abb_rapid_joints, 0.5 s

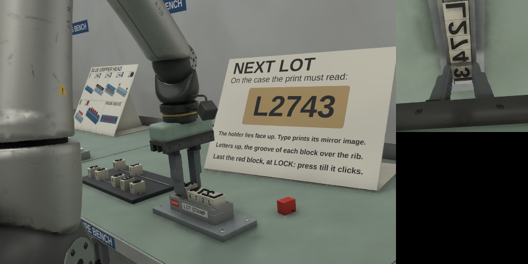R joints -34 9 -4 122 1 50 119, 382 197 910, 0 0 -100, -100 1 0, 27. Torso joints 417. Camera -65 -405 1150, 61 77 -19, 76 -64 -10
MoveAbsJ [-33.6,8.8,-3.9,121.5,0.9,49.6,119.5], vmax, fine, tool0;
g_MoveTo 26.8;
Set_torso [416.8];

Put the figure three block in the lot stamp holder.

MoveAbsJ [-33.2,8.9,-4.1,122.3,0.9,48.6,118.8], vmax, fine, tool0;
g_MoveTo 1.4;
